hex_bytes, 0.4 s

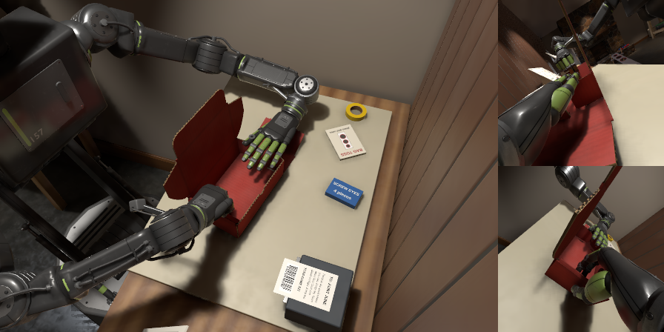R -112 834 463, 8 98 17, 45 -19 87, 21, tips 15 29 125, 24 65 126, 6 65 125, -10 40 67, -22 39 59. L 0 885 656, -39 83 -40, 39 54 75, 28, tips 50 -105 75, 27 -144 97, 4 -153 102, -18 -144 97, -40 -122 86. Base. Camera 895, -3 81 58, 100 3 0

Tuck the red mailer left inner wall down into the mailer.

800800800800800800CDB80080080080080080080080080080080080080080080080080280A800800800B6E7FC7F37FB8008008008008008008008008007F27E77E8800800800
